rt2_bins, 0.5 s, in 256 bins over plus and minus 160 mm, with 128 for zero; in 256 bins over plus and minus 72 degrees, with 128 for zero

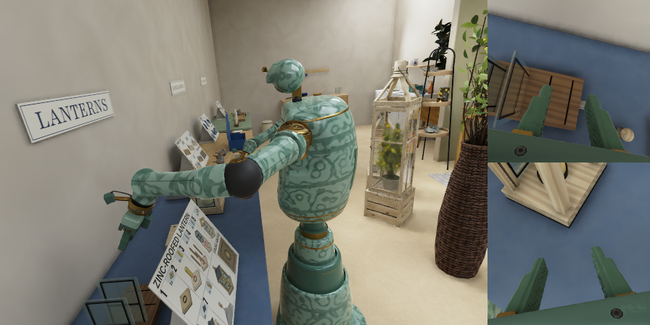R 446 -292 108, 38 53 -76, 82 -57 1, 52. L 529 530 246, 51 13 -85, 25 -97 0, 40. Base. Camera -32 1075 689, 28 -90 -33, -96 -26 -10

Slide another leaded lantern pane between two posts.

0 128 128 128 128 128 128 134 125 191 126 127 128 128 163 128 128 128
